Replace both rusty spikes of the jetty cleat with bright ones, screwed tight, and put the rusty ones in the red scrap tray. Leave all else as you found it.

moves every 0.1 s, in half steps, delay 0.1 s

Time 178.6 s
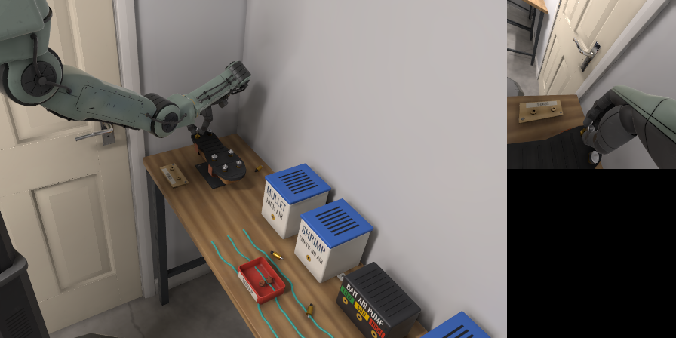C538 R472719580500600500404500526009t519542648i531568649m508573649r487552567e451662508

R500512500
R500508500
R500508500
R500508500
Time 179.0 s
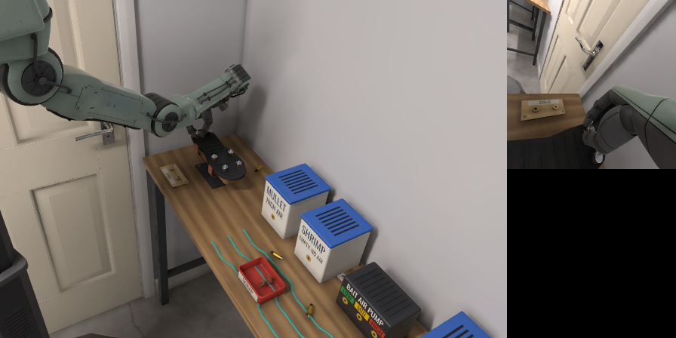C538 R472721580500600500403500525009t519542648i531568649m508573649r487552567e451662509

hold
Rt500511497m500493498
Rt501513496i499496499m500492497
Rt501515496
R500504500i499496498
hold
R500504500498502499500
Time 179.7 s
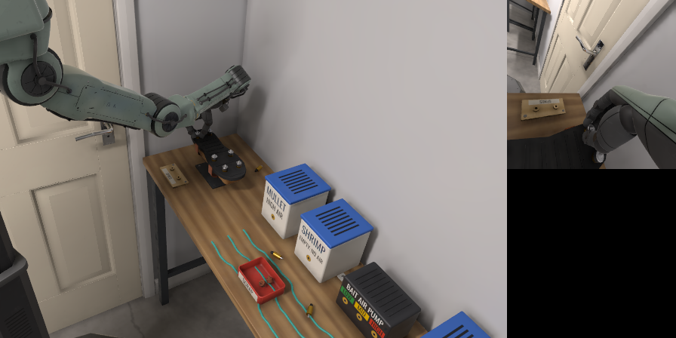C538 R472722580500600501403500525008t520543648i531568649m509573649r487552567e451662509

R500502500498516499500
R498502499500534500500
R498502499500552500500
R500502500500562500500
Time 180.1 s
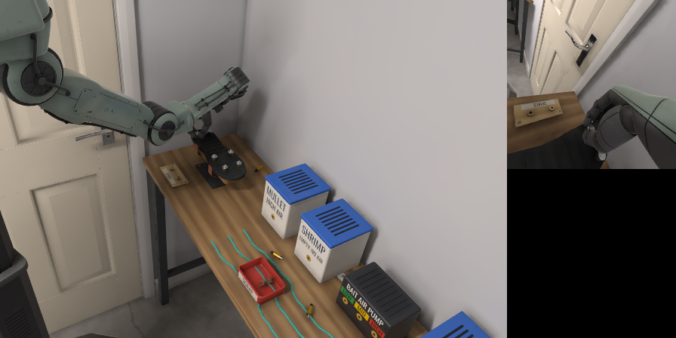C538 R472722580500600500409500542008t520543648i531568649m509573649r487552567e450667505

R500502500500570500500
R498502499502576501500
R500502500502578501500
R500502500500578500500m499490496
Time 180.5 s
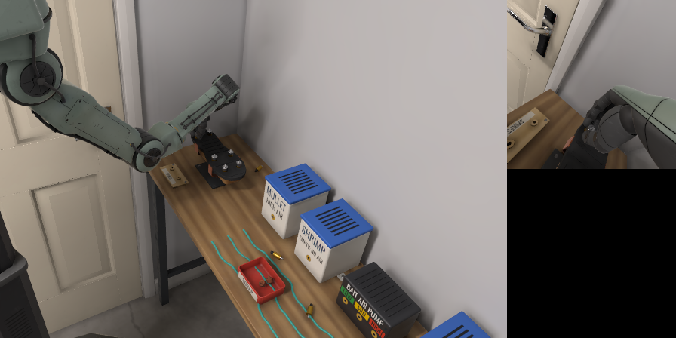C538 R472722580500600500444500583008t520543648i531568649m509573649r487552567e442681493

R500502500500578500500
R501500498500578500500
R501500498501574498500
R501498498501572498500
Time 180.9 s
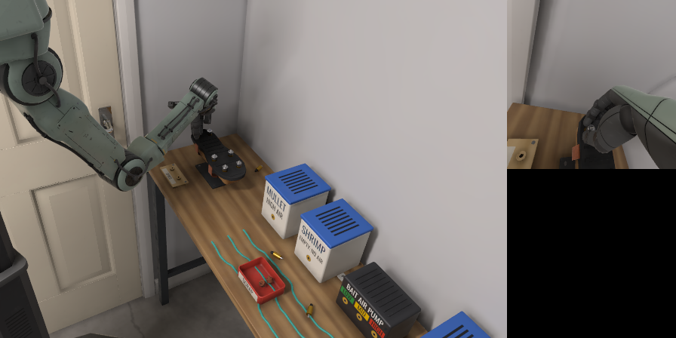C538 R471722580499600500500500600008t520544648i531569649m508573649r487552567e431690484

R501496498498570499500
R503496500498568499500t499512495
R502494497501564498500
R502494497501554498500
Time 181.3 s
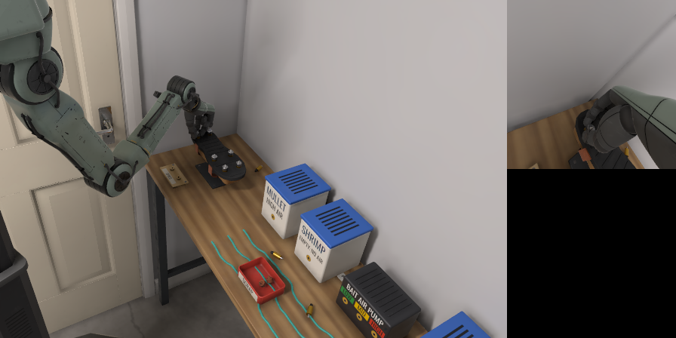C538 R471722580499600500551500586008t521544648i531569649m508573650r487552567e422694481

R502492497498540499500
R504492495498522499500
hold
hold
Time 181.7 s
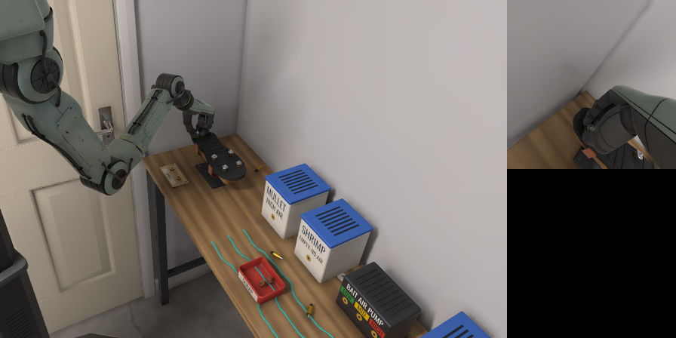C538 R471722580500600500571500570009t521544648i531569649m508573650r487552567e419694482

R504494495t499509497i499496499m500493497
R504496495500498500500t500502499i500499499m500498499
R504496495500492500500t500499500i500501500m500501500
R504496495498486499500
R504496495500476500500t499499500i499500500m500501500
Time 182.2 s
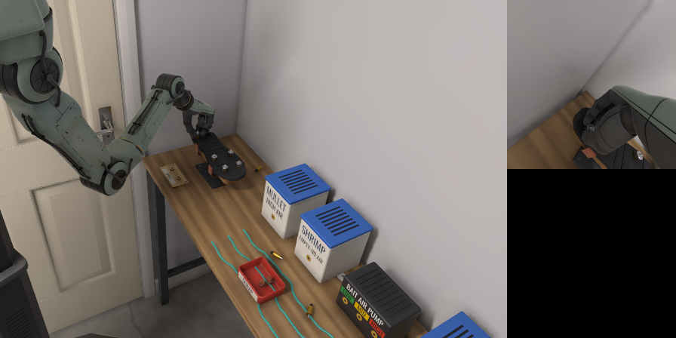C538 R471722580500600500569500572011t521543648i531571650m508574650r487552567e419694481

R504498498500464500500i499500500
R503502500500450500500t500496500i499502499m500503500
R502502497499436502500t500496500
R502502497499430502500m500501500
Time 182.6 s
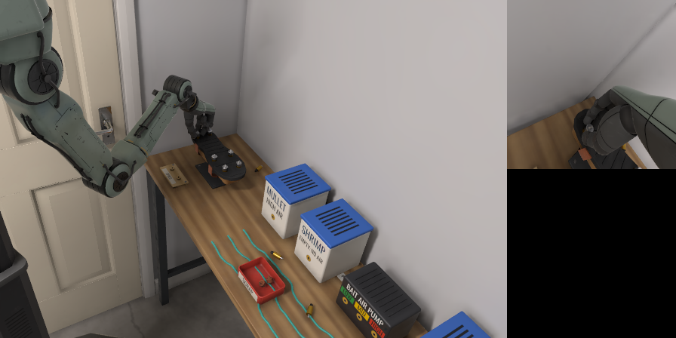C538 R471721580500600500548500588014t521541648i531573650m508576650r487552567e422694480

R501502498500430500500t500499500
R500502500502428501500
R500500500500424503500t500501500i500499500
R502498501500422500500
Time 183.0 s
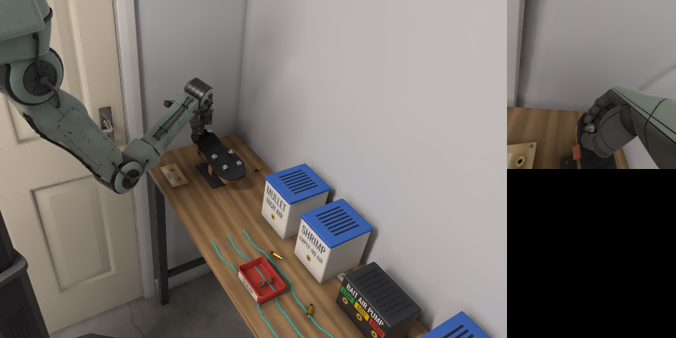C538 R472722579500600500497500600019t521538648i531575649m508577650r487552567e430691483

R502498501502422501500
R502498501500424503500r500500501
R502498501499424502500t499498501i500501501r500498505
R502498501500424500500i500502501r500498506
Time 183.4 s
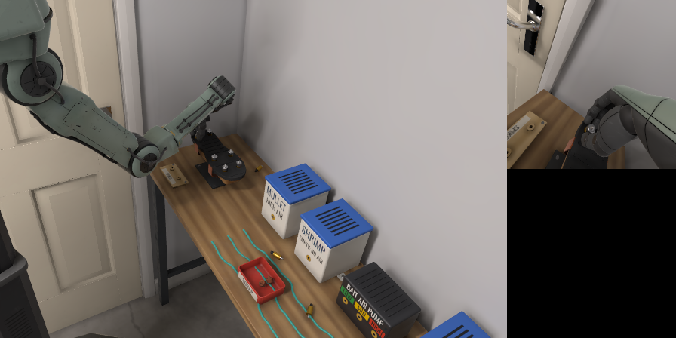C538 R472722580500600500448500586018t521539648i531574649m508577650r487552567e441682492

R502498501502428501500t499498501r500499506
R500498500500440503500t499499500i500501500r500499507
R499498502499456502500t499499500r500499506
R500498500498470499500t500499500r500498505
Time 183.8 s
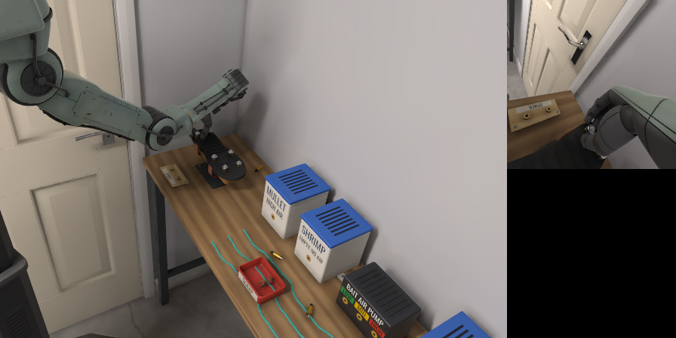C538 R472722580500600500408500540021t520537649i531576650m508577650r487550574e449668504

R500498500500484500500
R500498500500492500500
hold
hold
